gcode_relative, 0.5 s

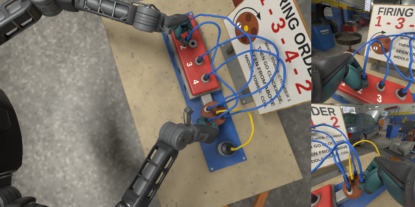R 754 -210 1028, 35 40 -84, 69 -72 -6, 4, tips 16 33 124, 16 59 125, 6 45 63, -10 43 56. L 787 115 1036, 28 -51 -82, -82 -57 7, 7, tips 16 -31 124, 16 -61 125, 7 -45 63, -10 -43 55. Base. Camera 541 -216 1956, 5 14 -99, 95 -32 0

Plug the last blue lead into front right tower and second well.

T1 G91 G1 X27.4 Y-4.9 Z-24.1 A0.1 B-5.4 C0.1 S0.0
T2 G91 G1 X31.4 Y4.2 Z-23.6 A-0.4 B-5.5 C-0.2 S0.0
